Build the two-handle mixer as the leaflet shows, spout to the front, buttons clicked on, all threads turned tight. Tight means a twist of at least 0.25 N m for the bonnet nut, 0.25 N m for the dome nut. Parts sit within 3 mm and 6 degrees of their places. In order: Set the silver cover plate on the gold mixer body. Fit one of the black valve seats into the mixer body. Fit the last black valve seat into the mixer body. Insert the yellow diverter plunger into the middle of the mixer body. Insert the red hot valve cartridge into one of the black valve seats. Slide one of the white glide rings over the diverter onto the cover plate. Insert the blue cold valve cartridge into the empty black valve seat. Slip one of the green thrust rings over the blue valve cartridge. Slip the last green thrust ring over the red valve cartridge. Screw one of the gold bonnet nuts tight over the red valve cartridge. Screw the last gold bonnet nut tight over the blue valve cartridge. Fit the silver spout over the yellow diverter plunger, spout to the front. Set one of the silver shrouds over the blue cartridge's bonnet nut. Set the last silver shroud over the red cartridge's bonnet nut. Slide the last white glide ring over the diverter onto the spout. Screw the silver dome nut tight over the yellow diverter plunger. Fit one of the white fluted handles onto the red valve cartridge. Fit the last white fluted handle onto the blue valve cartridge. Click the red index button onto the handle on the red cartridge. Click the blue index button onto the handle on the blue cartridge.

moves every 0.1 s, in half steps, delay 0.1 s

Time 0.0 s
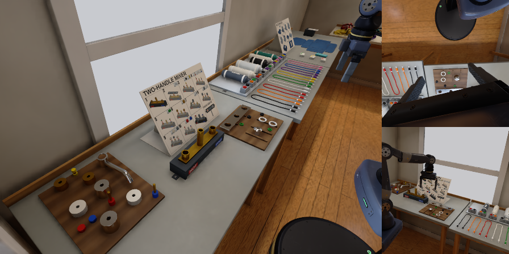C537 R645577437501600500463500407110e678502362

hold
R500494500
R500480500e500482500
R500464500e500464500
R500454500e500456500
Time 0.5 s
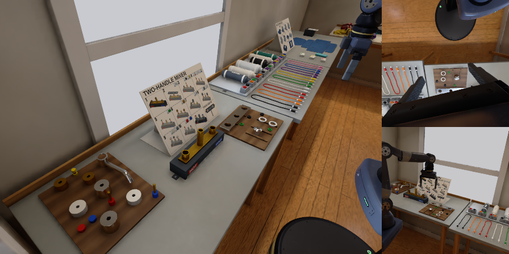C537 R645573437501600500463500407110e678501362

R500452500e500458500
R500454500e500460500
R502466500e500460500
R502484500e499470502
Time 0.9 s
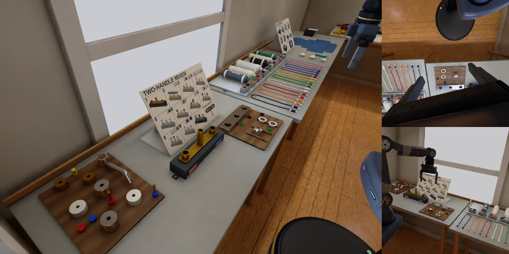C537 R645563437501600500463500407110e678491362

hold
hold
hold
hold
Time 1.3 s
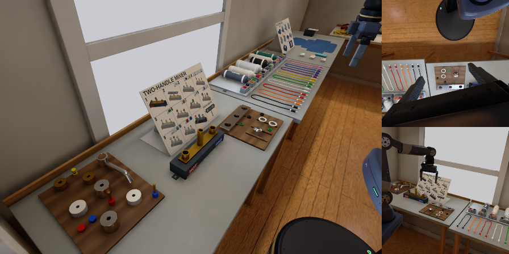C537 R645562437501600500463500407110e678488362

R500498500
B502502499
B507507497
B514512495
B520517493
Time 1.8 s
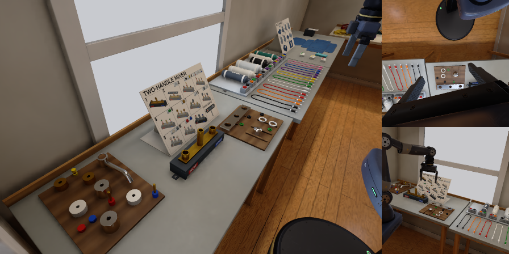C537 R643562437500600500463500407110e677488361

B525523491
B530527489
B536531487
B540535485
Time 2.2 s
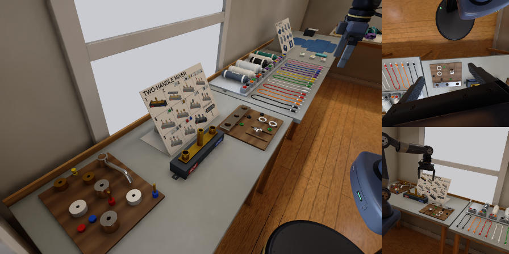C537 R631562433500600500460500408110e664488357

B543538484
B546541483
B550543482
B552545481
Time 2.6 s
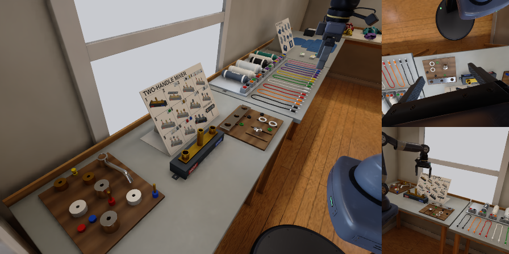C537 R610562427500600500455500411110e640488350

B552545481
B553546481
B552545481
B551545481
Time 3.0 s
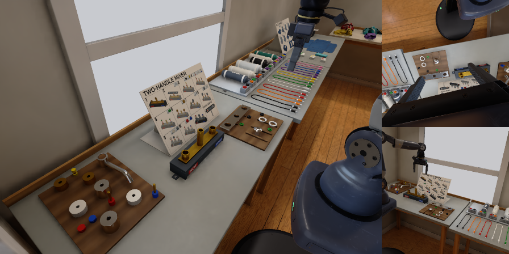C537 R586562422500600500450500413110e611488344

B549543482
B547541483
B543537484
B539534485
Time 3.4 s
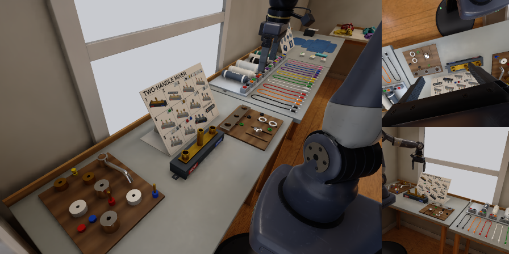C537 R562562419501600500445500416110e583488339

B534530487
B530527489
B524522492
B518517493
